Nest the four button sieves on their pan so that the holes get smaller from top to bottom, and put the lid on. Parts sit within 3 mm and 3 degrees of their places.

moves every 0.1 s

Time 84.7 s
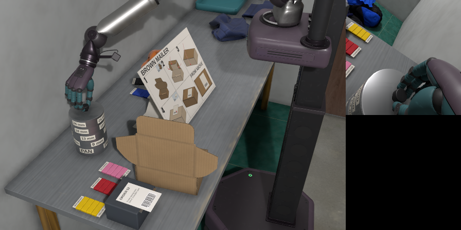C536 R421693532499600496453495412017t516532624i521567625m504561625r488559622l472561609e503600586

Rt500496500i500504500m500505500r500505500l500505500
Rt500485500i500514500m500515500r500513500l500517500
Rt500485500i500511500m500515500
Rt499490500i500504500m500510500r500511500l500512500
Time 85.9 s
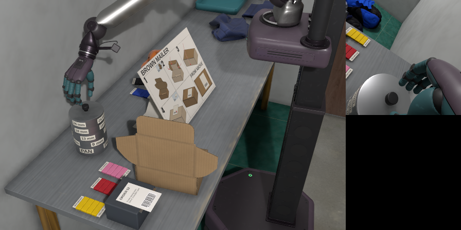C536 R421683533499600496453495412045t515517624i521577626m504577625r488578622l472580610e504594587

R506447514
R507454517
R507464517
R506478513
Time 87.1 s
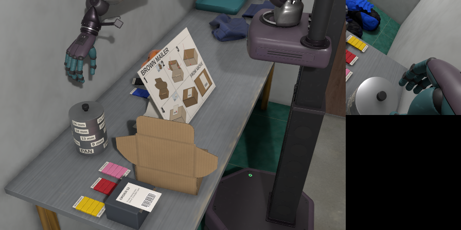C536 R424667539499600496453495412045t515517624i521577626m504577625r488578622l472580610e509578593

hold
hold
hold
hold
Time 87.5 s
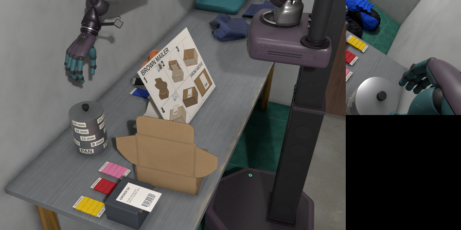C536 R424667539499600496453495412045t515517624i521577626m504577625r488578622l472580610e509578593

done
